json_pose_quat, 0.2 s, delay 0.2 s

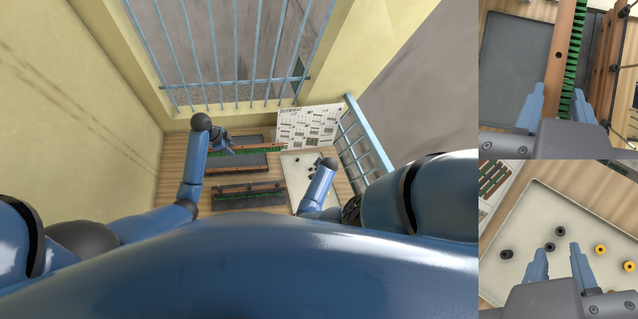R 422 -521 131, 33 -36 -87, -74 -67 0, 32. L 472 -4 334, 0 -43 -90, -100 1 -1, 37. Base. Camera 93 -6 988, 44 -4 -90, -10 -100 0
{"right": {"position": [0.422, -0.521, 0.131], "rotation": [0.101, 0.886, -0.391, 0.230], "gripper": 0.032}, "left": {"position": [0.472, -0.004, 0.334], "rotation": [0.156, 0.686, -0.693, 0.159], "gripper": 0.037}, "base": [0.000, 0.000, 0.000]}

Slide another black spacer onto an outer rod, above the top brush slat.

{"right": {"position": [0.441, -0.543, 0.074], "rotation": [0.120, 0.870, -0.402, 0.257]}, "left": {"position": [0.373, -0.018, 0.337], "rotation": [0.160, 0.686, -0.692, 0.159], "gripper": 0.000}}
